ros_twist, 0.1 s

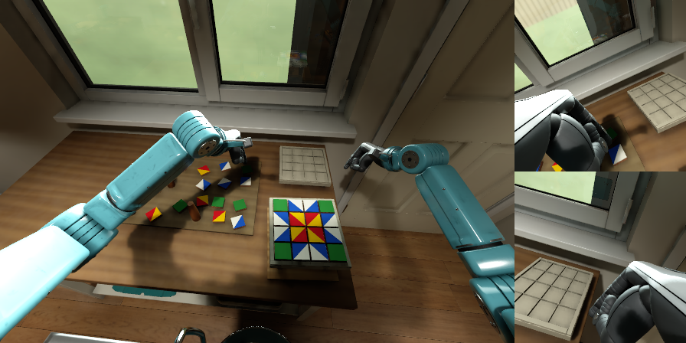R 618 -245 898, 8 45 -89, 99 -15 2, 0, tips 21 44 80, 17 48 124, 6 43 74. L 552 85 962, 5 -32 -95, -99 -11 -1, 0, tips 21 -44 80, 18 -48 125, 6 -43 74. Base. Head 5 48. Camera 140 7 1381, 66 6 -74, 9 -100 0

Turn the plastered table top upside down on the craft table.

right_twist: {linear: {x: 0.043, y: -0.018, z: -0.160}, angular: {x: 0.19, y: -0.07, z: -0.11}}
right_gripper: {position: 0.000}
right_thumb: {thumb_x: 0.000, thumb_y: 0.000, thumb_z: 0.000}
right_index: {index_x: 0.000, index_y: 0.000, index_z: 0.000}
right_middle: {middle_x: 0.000, middle_y: 0.000, middle_z: 0.000}
left_twist: {linear: {x: 0.162, y: -0.136, z: -0.169}, angular: {x: -0.45, y: -0.08, z: 0.10}}
left_gripper: {position: 0.000}
left_thumb: {thumb_x: 0.000, thumb_y: 0.000, thumb_z: 0.000}
left_index: {index_x: 0.000, index_y: 0.000, index_z: 0.000}
left_middle: {middle_x: 0.000, middle_y: 0.000, middle_z: 0.000}
cmd_vel: {linear: {x: 0.000, y: 0.000}, angular: {z: 0.00}}
head: {pan: 0.00, tilt: 0.00}
